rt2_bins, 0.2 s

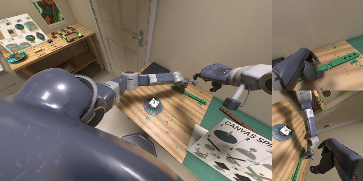R 481 -79 333, 38 -13 -91, 31 95 0, 47, tips 15 5 124, 14 89 125, 6 43 74, -10 40 66, -21 39 59. L 661 -61 51, 1 -40 -92, -100 3 -3, 22, tips 15 -21 124, 15 -72 125, 6 -43 74, -10 -40 66, -22 -39 60. Base. Head 34 57. Camera 92 38 676, 44 30 -84, 56 -83 0

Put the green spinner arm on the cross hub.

0 128 128 128 128 128 128 131 128 128 128 128 128 128 128 128 128 128 128 128 128 128 128 127 125 113 127 127 128 198 128 128 128 128 128 128 128 128 128 128 128 128 128 128 128 128 128 128 128 128
